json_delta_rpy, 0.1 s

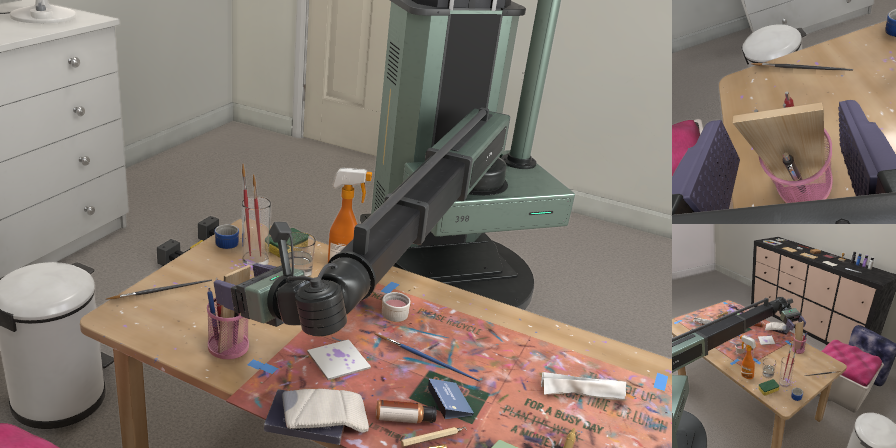R 512 -634 576, -83 -50 -25, -51 86 -1, 70. Base. Camera 1518 -793 1225, -85 26 -46, 26 96 6

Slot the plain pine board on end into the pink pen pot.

{"arm": {"grip": 0.77}}
